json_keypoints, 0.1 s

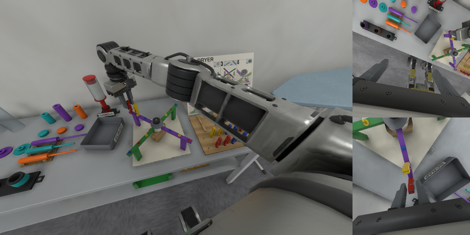R 588 -6 143, 0 0 -100, -58 82 0, 24. L 437 230 425, 0 0 -100, 0 -100 0, 110. Base. Head -24 45. Camera 114 -33 475, 65 -29 -71, -41 -91 0
{"right": {"points": [587.5, -6.6, 263.4, 600.5, -24.2, 143.3, 574.8, 11.9, 143.4]}, "left": {"points": [437.2, 229.6, 544.7, 437.2, 164.6, 424.7, 437.2, 294.6, 424.7]}, "base": [0.0, 0.0, 0.000], "head": [-0.419, 0.784]}

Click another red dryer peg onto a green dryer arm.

{"right": {"points": [586.7, -6.8, 282.7, 599.8, -24.4, 162.7, 574.1, 11.7, 162.8]}, "left": {"points": [437.2, 229.6, 544.6, 437.2, 164.6, 424.6, 437.2, 294.6, 424.6]}, "base": [0.1, 0.0, 0.000]}
